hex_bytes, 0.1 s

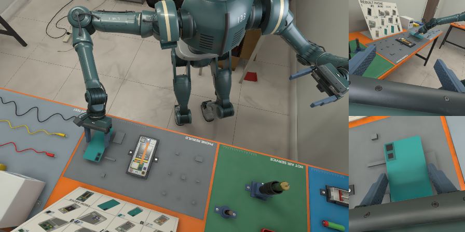R -350 756 249, -17 77 -61, -96 0 26, 75. L 428 537 356, -95 12 -30, -30 3 95, 110. Base. Camera 797, -2 90 44, 100 2 0

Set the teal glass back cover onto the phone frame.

80C6D37EC800800800599800800800800800800000800800800
